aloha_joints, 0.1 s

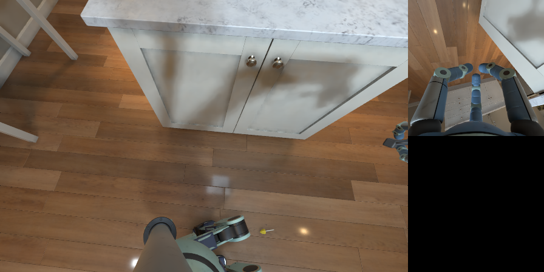R joints -26 18 86 -9 36 -14, 601 266 809, 42 20 -88, 62 65 44, 14, tips 0 -15 146, 13 7 147, -12 8 147. Torso joints 9. Base. Head 75 69. Camera 39 264 1230, 9 35 -93, 97 -26 0
[-0.451, 0.319, 1.499, -0.165, 0.621, -0.252, 0.10, 0.000, -0.015, 0.146, 0.013, 0.007, 0.147, -0.012, 0.008, 0.147, 0.009, 0.000, 0.000, 0.000, 1.308, 1.200]

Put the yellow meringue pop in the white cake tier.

[-0.422, 0.413, 1.488, -0.146, 0.548, -0.409, 0.14, 0.000, -0.019, 0.146, 0.016, 0.010, 0.147, -0.015, 0.009, 0.147, 0.009, 0.000, 0.000, 0.000, 1.305, 1.199]
